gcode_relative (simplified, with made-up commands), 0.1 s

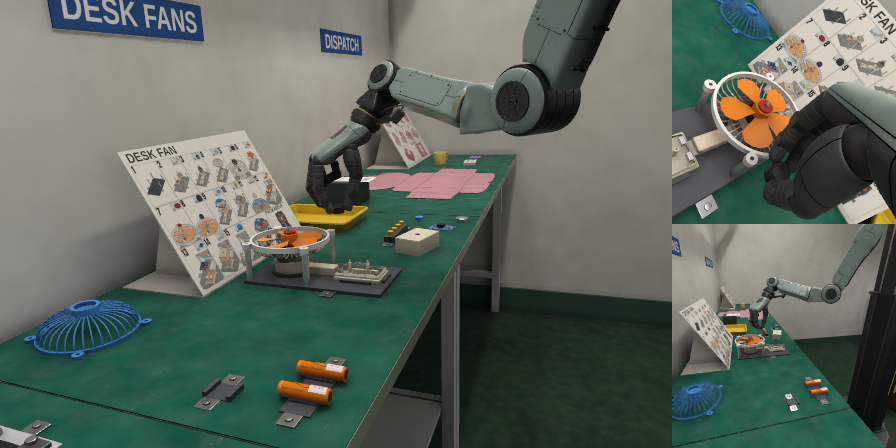R 586 -212 927, 0 -1 -100, 86 50 0, 19, tips 20 35 149, 30 73 150, 8 73 150, -13 52 67. Base. Camera 180 750 1156, 38 -89 -25, -92 -38 -6

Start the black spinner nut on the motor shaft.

G91 G1 X3.9 Y6.2 Z1.3 A0.0 B0.0 C4.0 S4.5
